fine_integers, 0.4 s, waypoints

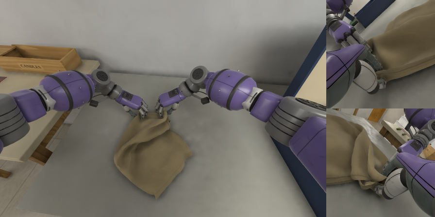R 543 -9 37, 0 17 -98, -18 97 17, 3, tips 16 42 123, 22 59 125, 4 60 124, -13 55 122. L 546 115 18, 1 -15 -99, 17 97 -14, 11, tips 16 -39 121, 20 -63 124, 4 -67 124, -13 -65 122. Base. Head 0 50. Camera 173 0 517, 64 0 -77, 0 -100 0
54323,-925,3659,-2882,30987,2701,293,1644,4168,12263,2160,5941,12545,390,5980,12435,-1256,5501,12183,54626,11473,1763,2703,30993,-2284,1058,1628,-3894,12053,2046,-6250,12351,425,-6653,12399,-1285,-6491,12186,0,0,0,4,8722

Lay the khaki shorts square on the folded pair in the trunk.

54332,-928,3640,-2888,30989,2700,0,1694,5269,11846,2073,4863,12151,415,5720,12324,-1255,5486,12181,54520,11086,1675,2706,30993,-2258,0,1618,-4579,11913,2066,-5567,12197,426,-5966,12318,-1285,-5980,12188,-2,1,1,8,8709
